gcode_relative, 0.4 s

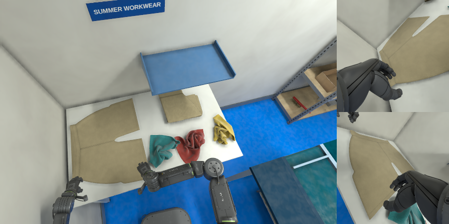R 460 100 140, 0 0 -100, 90 44 0, 34, tips 13 17 104, 18 63 105, 3 64 105, -10 65 102, -23 67 92. L 456 452 120, 0 0 -100, -100 -9 0, 35, tips 13 -17 104, 18 -63 106, 3 -65 105, -10 -64 102, -23 -66 91. Base. Camera 283 44 1214, 45 -14 -88, -19 -98 6

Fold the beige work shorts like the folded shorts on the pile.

T1 G91 G1 X0.0 Y0.0 Z0.0 A0.0 B0.0 C0.0 S0.0
T1 M100 (thumb) 4.5 43.5 -19.1
T1 M100 (index) -1.0 -23.8 -7.8
T1 M100 (middle) 0.0 -13.3 -3.3
T2 G91 G1 X0.0 Y0.0 Z0.0 A0.0 B0.0 C0.0 S0.0
T2 M100 (thumb) 4.5 -43.8 -19.9
T2 M100 (index) -1.0 23.9 -7.6
T2 M100 (middle) 0.0 12.3 -3.3
